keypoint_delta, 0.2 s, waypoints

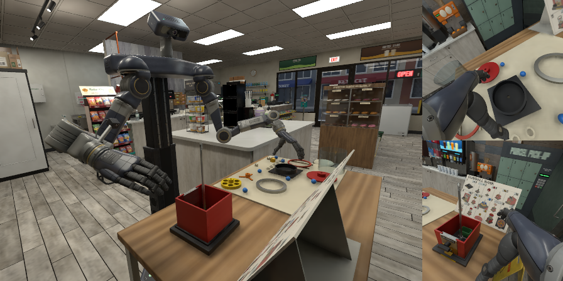R -168 222 468, 46 85 25, 78 -26 -57, 96, tips 15 -33 110, 21 126 110, 4 127 112, -12 127 108, -30 122 87. L 391 326 991, -15 97 -19, -70 3 72, 96, tips 15 24 116, 21 -118 117, 4 -118 119, -13 -119 114, -27 -113 96. Base. Camera 1314, -1 22 98, 100 4 0

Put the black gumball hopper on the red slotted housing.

R499501499500499500501499500t499499499i500500500m500500500r500500500l500501500 L492542476t500500501i500500500m500500500r500500500l500498498 B500499500
